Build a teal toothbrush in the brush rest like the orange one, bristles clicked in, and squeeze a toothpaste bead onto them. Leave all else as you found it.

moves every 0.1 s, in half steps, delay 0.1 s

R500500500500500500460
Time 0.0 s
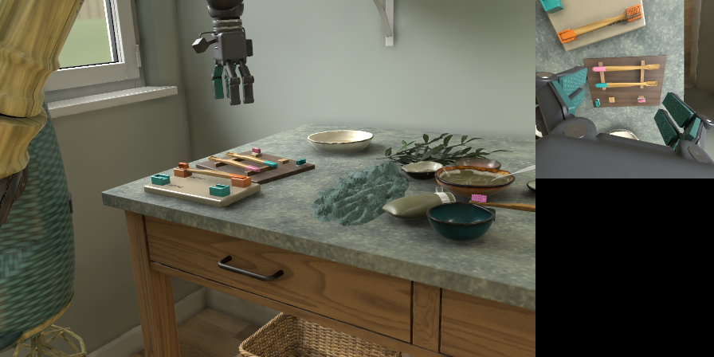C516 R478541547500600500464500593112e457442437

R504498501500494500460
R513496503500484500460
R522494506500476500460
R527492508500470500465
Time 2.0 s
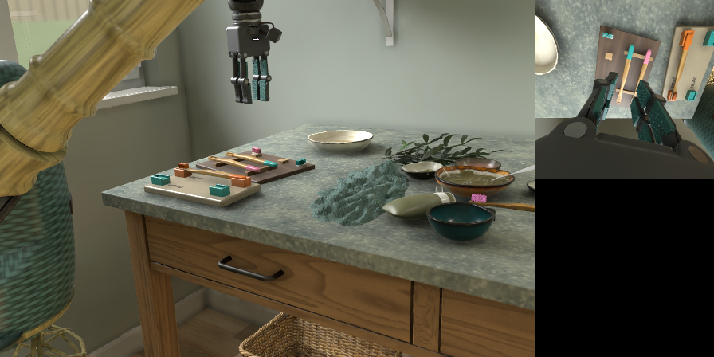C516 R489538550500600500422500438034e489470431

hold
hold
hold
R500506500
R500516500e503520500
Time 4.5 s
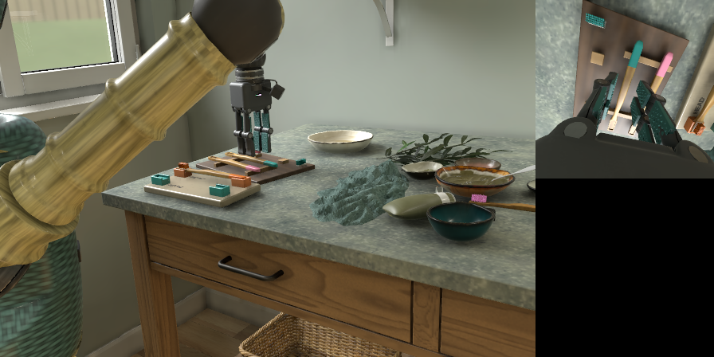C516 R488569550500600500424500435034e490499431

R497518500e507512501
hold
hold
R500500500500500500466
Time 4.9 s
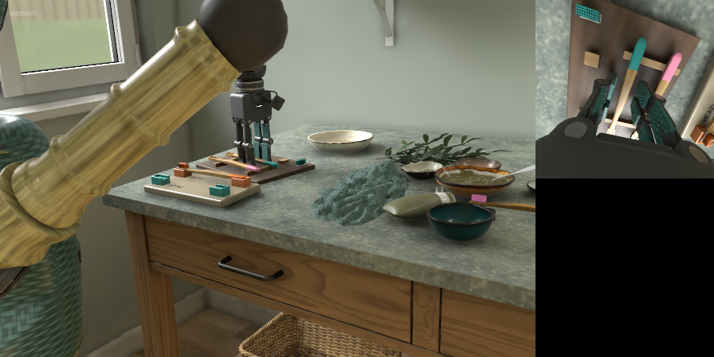C516 R488574550500600500424500435034e491501431

R500500500
hold
hold
R500500500
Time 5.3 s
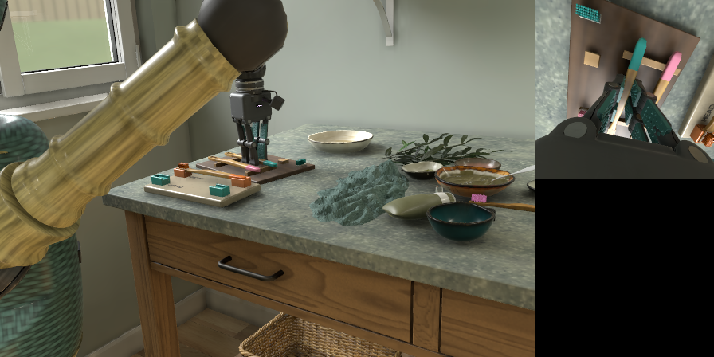C516 R488574550500600500424500435012e491501431

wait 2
R500472500
R497446495500498500500
R483438471500494500500e484482470
R468448445500492500500e484488446
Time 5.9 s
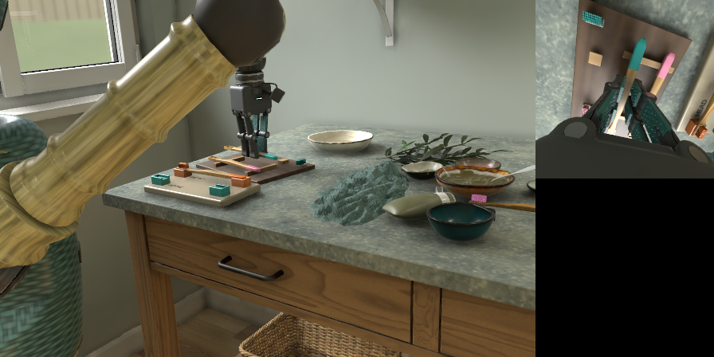C516 R487568550500600500424500435012e490498430

R460466425499490502500e484494427
R452482415499486502500e483500419
R449492413499484502500e483506416
R450492411499486502500e483510416
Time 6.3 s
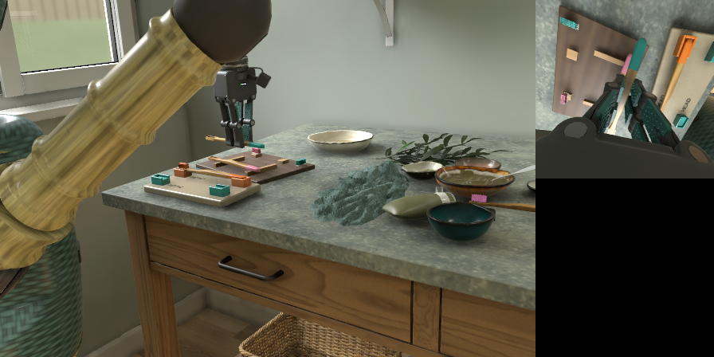C516 R479560534500600500430501429012e486497415

R451492414499486502500e482514418
R454494419499488502500e481514425
R463496436499490502500e483512440
R475496456499492502500e489510461
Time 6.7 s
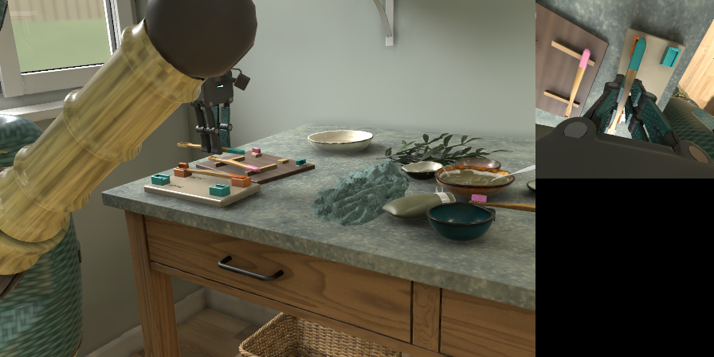C516 R468558515500600501438501422012e482499396

R486498480
R495500493
hold
hold
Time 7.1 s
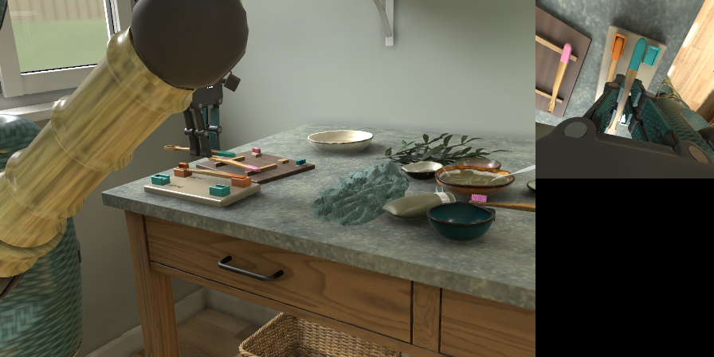C516 R465558509500600500441500420012e480501390

R495506496493500502500
R489512491486500507500
R488518487481500510500
R486522482477502511500
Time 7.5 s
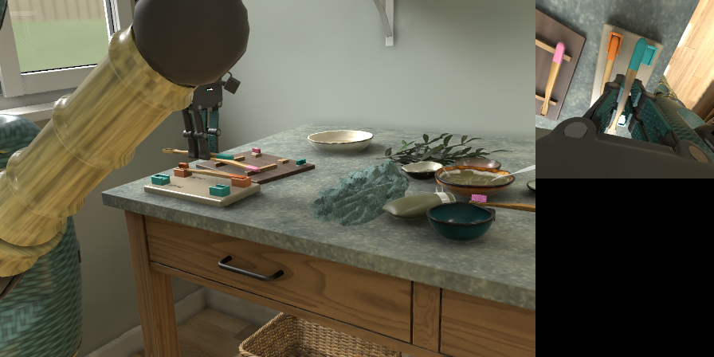C516 R464559508497600495441495420012e481500392

R483522483477502511500
R485520484479500511500
R489520488485500508500
R494522495490500505500
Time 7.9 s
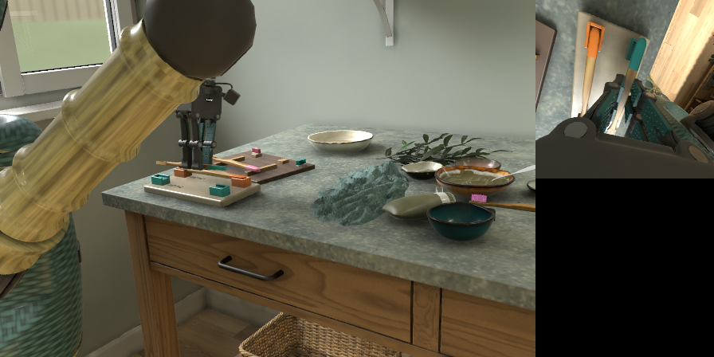C516 R461564504489597479441477423012e482499398

R497520497
R500514500
R500510500e507510501
R499510502
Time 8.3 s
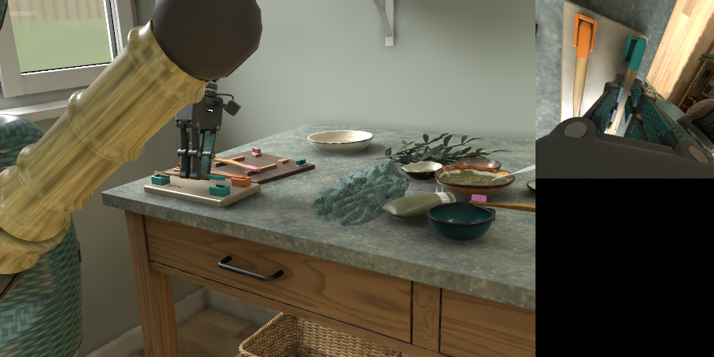C516 R460568503487596475442472424012e484500400

R497506503
R495502503
R493500505
R496502505500500500500
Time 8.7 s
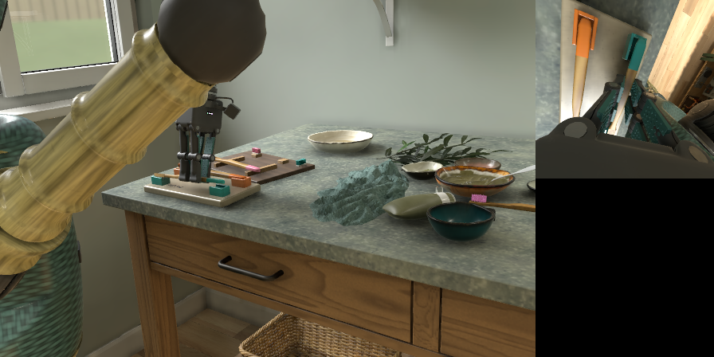C516 R459569504487596475442472424012e485501400

R497506503503500505500
R499510502506502508500
hold
R500502503502500501500
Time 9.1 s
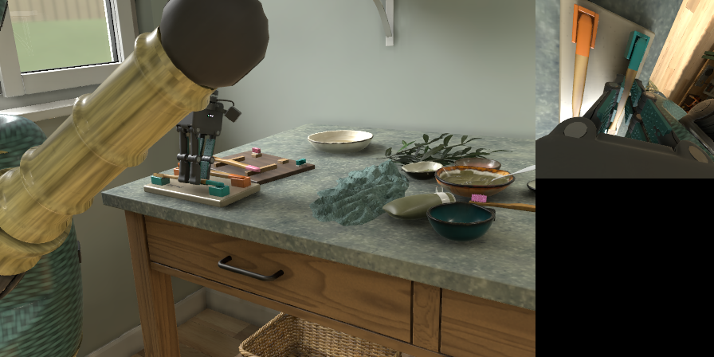C516 R459571504483596478442472423012e486503399

R503500505
R503500505503500500500
R502500504514500491500
R502502501524500481500
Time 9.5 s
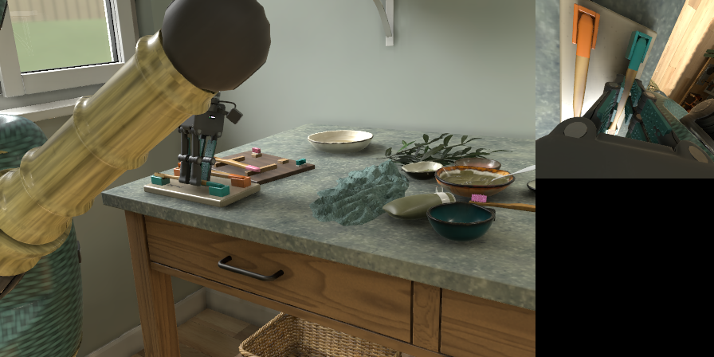C516 R459571504483596478442472423012e486503399

R498502499528500477500
R498502499527500478500e482512444
R500500497516500488500
R500502497
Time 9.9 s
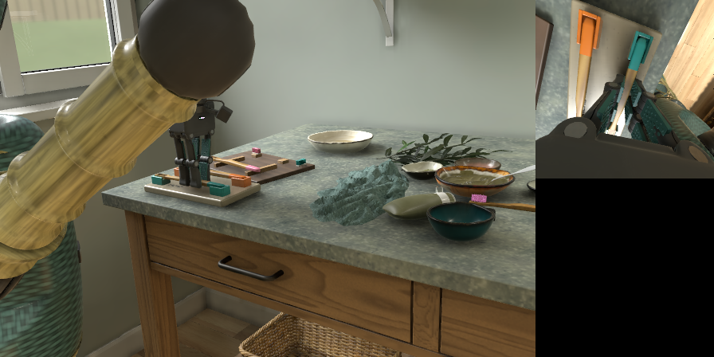C516 R459571504498600497440497420012e482504388

R500502500500500500500
hold
hold
R500502500500500500519
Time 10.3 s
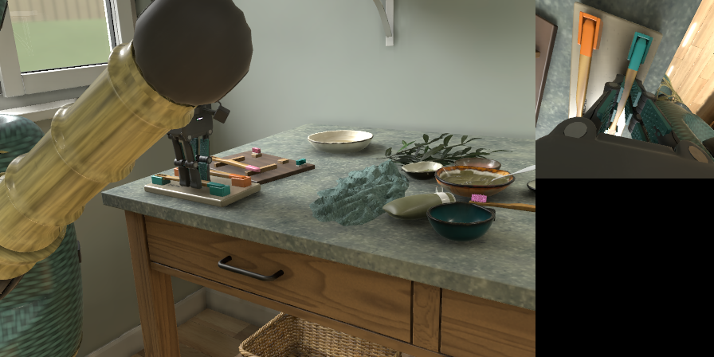C516 R459571504500600500440500420012e481505386

hold
hold
hold
hold
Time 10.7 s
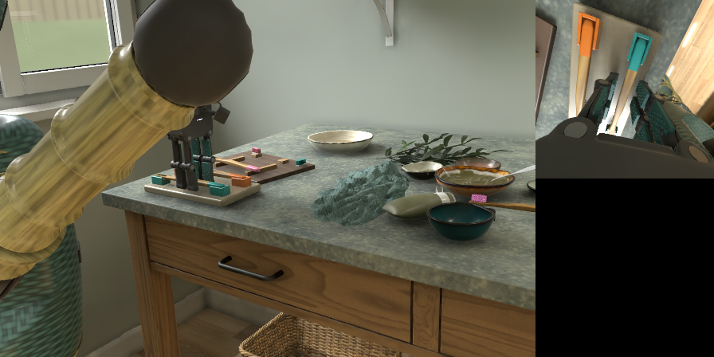C516 R459572504500600500440500420032e481505386

hold
R500472503
R503450505500496500500
R518454516500484500500
R537472527500472500500
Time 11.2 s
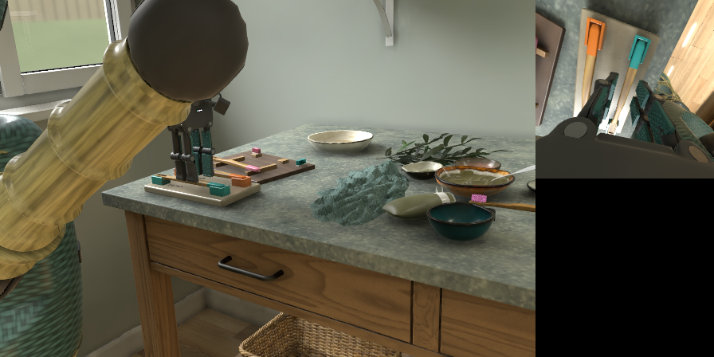C516 R460565504500600500443500418032e480503387

R546490535499466502500e529516534
R543500535500466500500e533522535
R545504534500466500500
R545504534501466498500
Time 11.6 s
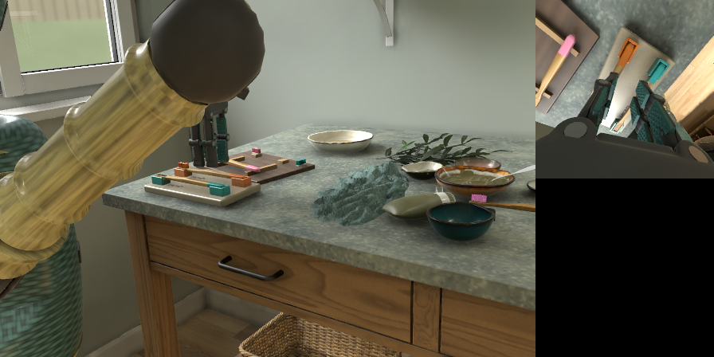C516 R470563512499600500465499406032e487506394

R543504535501466498500
R545504534501466498500
R545506534500466500500e526522534
R545506534500466500500e526524534
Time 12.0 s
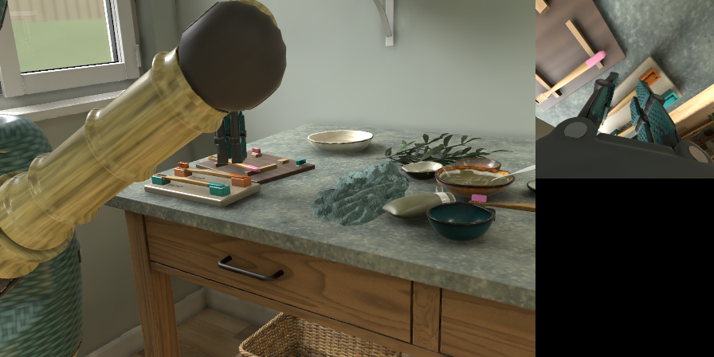C516 R480563520499600500491500400032e492510401

R543506535501466498500e523520534
R542504534501466498500e522518533
R545504534501466498500e519518533
R545506534501466498500e519520533
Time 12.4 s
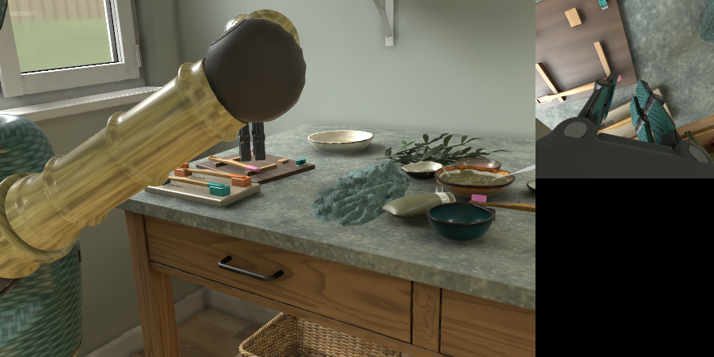C516 R489564526499600500514500401032e496514407

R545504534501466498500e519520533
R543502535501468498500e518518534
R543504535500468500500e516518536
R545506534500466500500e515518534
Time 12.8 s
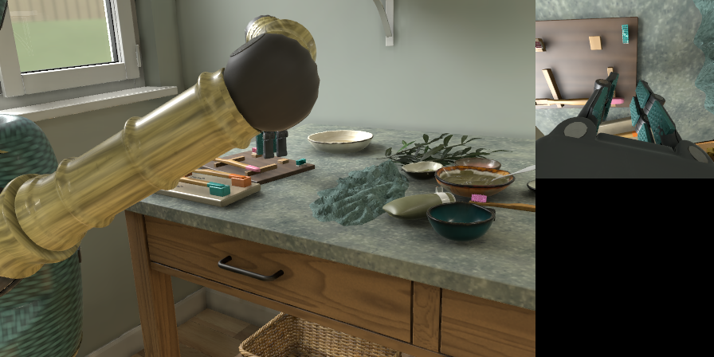C516 R499565534499600500539500408032e500518415

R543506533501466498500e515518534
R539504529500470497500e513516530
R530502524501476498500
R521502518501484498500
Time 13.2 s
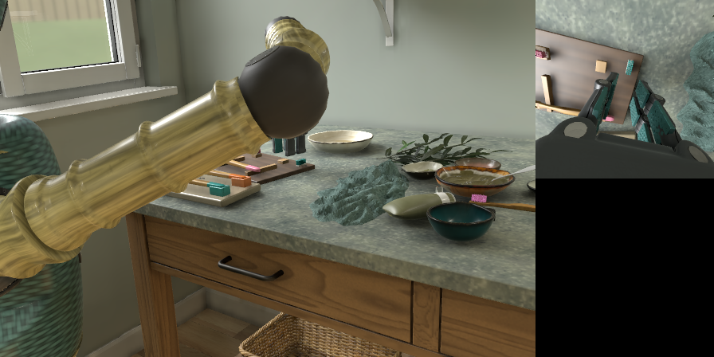C516 R508566541499600499561500421032e503522423

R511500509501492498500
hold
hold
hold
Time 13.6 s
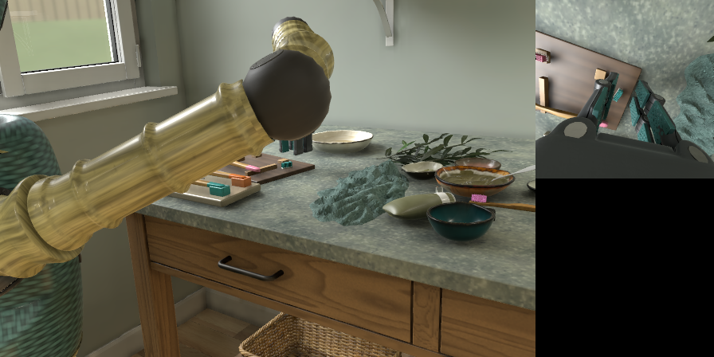C516 R511567544500600500567500426032e504523425

hold
R490500494496504505500
R479500487493510508500
R470500482491516511500
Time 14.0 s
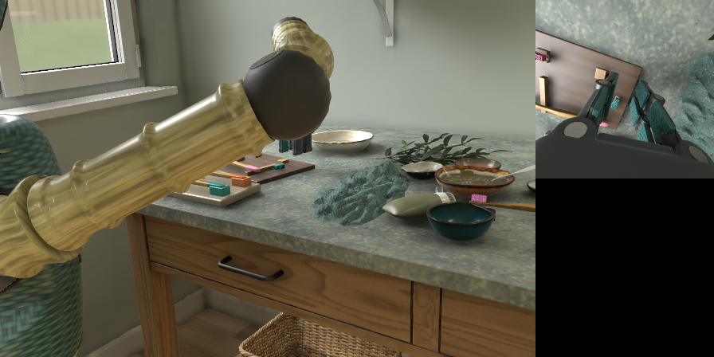C516 R510567543498600499566500425032e504523425

R464500477490518515500
R464500477490518515500e500502494
R467500479490518515500e501504496
R474500485492514512500e500500497
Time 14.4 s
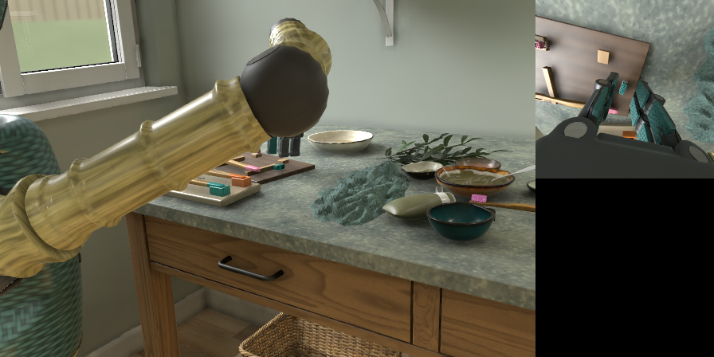C516 R503567538489599493556500417032e503522423

R481500488493508508500e498498496
R491500492496504505500e498498499
R498500499499502502500e500502500
hold
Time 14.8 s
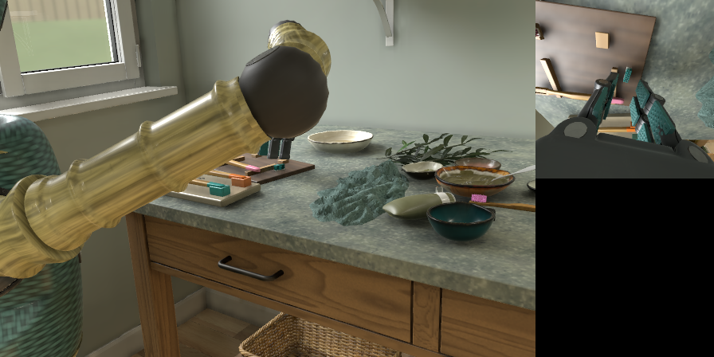C516 R499567535482598489550500413032e503522423

hold
R500510503500500500484
R500520503
R500522503
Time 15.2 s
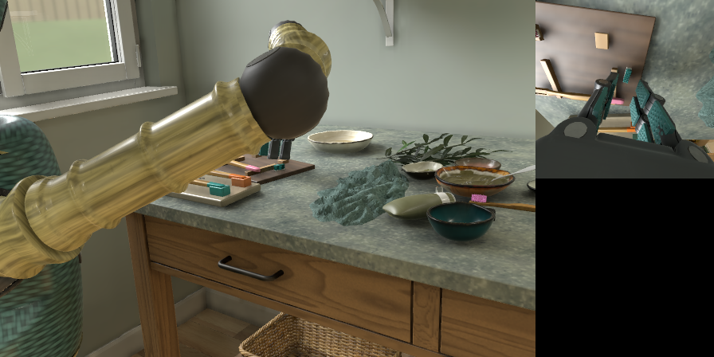C516 R499568536482598489550500413030e503522423

R500518503502498501500
R499516502
R500516500500500500500
hold
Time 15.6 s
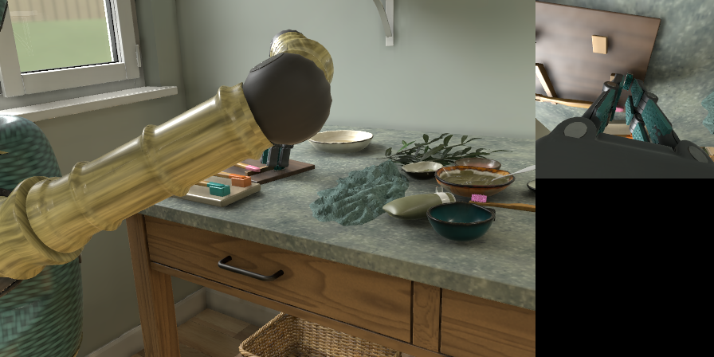C516 R499572536481598490550500414016e504524423

R499506502500500500485
hold
hold
hold
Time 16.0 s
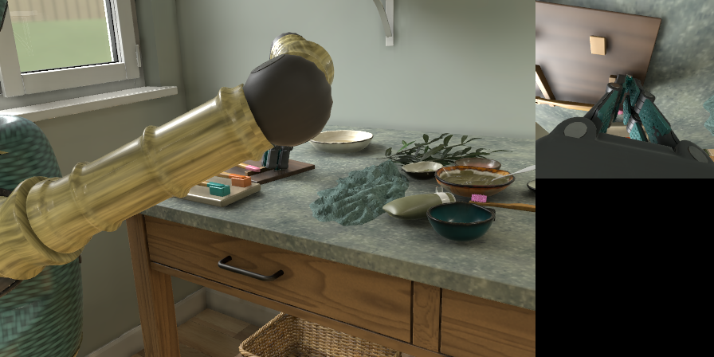C516 R499573536482598490550500413008e504525423

hold
hold
R500474500
R494446500500502500500e492480501
R469440496500514500500e487472494
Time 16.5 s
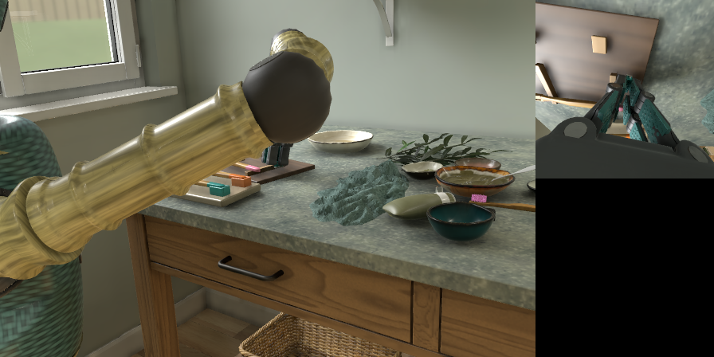C516 R499569536481598490550500413008e504524423

R444452491500528500500e480464483
R431472487500534500500e480468474
R428488488499534502500e481474473
R427498489499536502500e481476476
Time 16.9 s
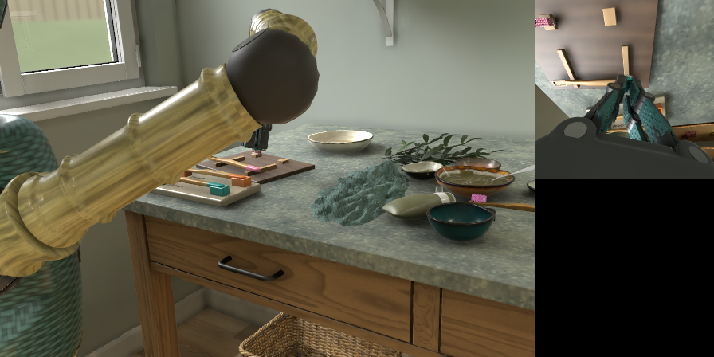C516 R487561534481598494531500405008e500517419

R424498489499538502500e480476474
R424498489500536503500
R424498489502536501500
R427498489500536500500
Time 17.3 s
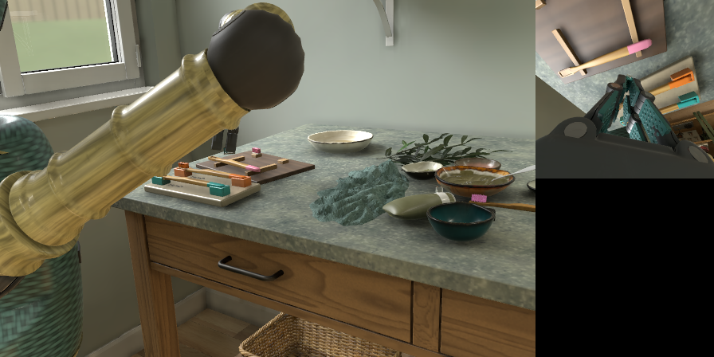C516 R469561531479598500500500400008e494509412

R426498488499536502500e476470479
R426498488500538503500e476472479
R426498488502538501500e470468479
R426498488500536500500
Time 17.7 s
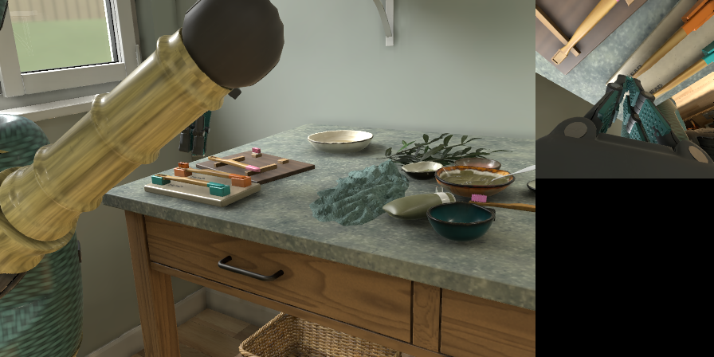C516 R454560529480598505475500403008e490503409

R424500489499536502500
R429498490499534502500
R434498490502532501500
R446500492502526501500e471472491
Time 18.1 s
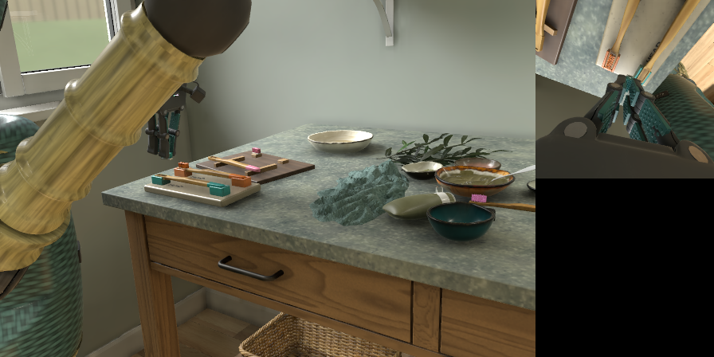C516 R438560526482598510450500413008e481494405

R461500493499520502500e480482496
R481500497499510502500
hold
hold
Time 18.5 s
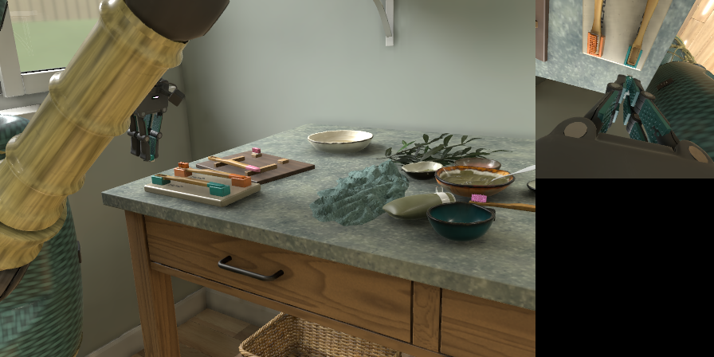C516 R431560525483598512440500420008e476489404

hold
R512504492
R526512483
R531516477
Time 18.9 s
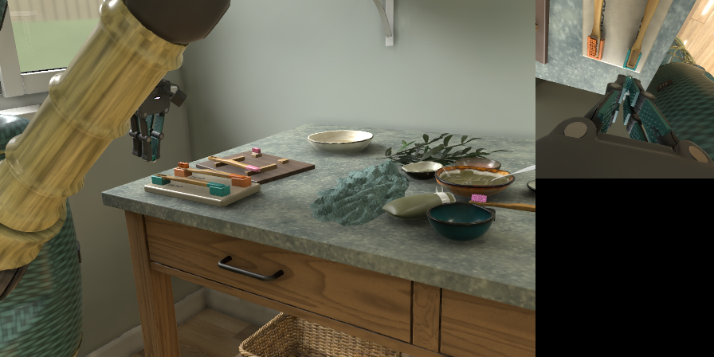C516 R433561523483598512440499420008e476490403

R528518480
R516520488
R507522495
R503516500
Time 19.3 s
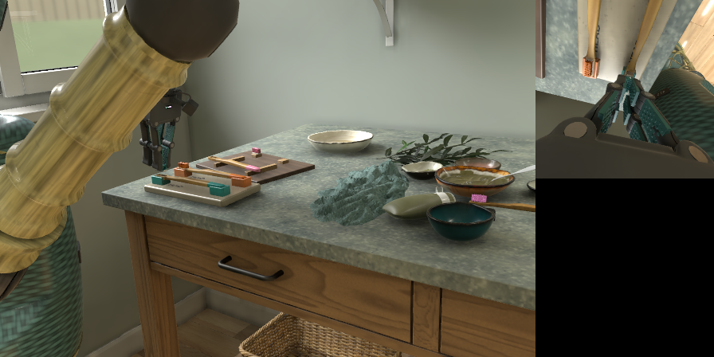C516 R438565520483598512440499420008e478494397

R500508500
R499506502
R499508502
R500510500
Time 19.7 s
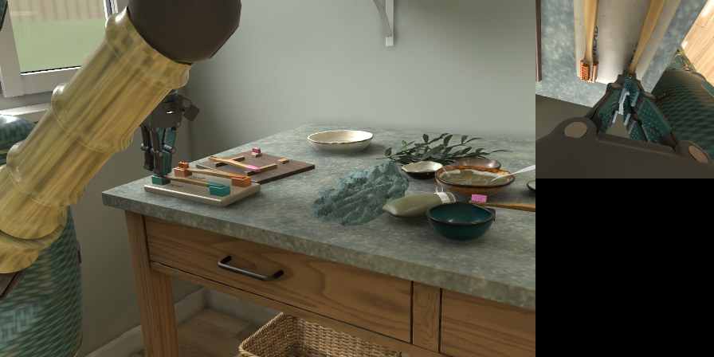C516 R438567520483598512440500420008e479495398

R500512500
R500518500
R500520500500500500500
R500522500
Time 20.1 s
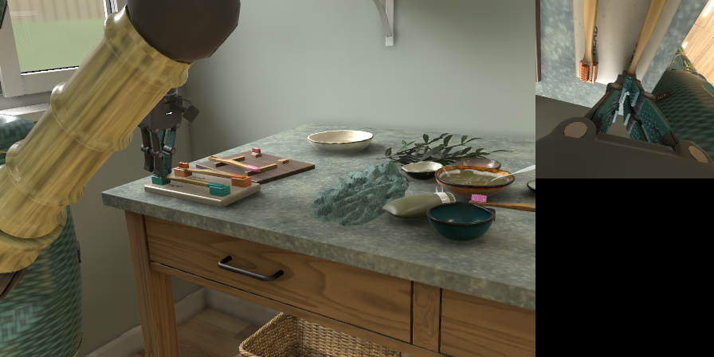C516 R438568520483598512440500420008e478494398

R500522500
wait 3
R500514500
R500506500e508508499
R500500500
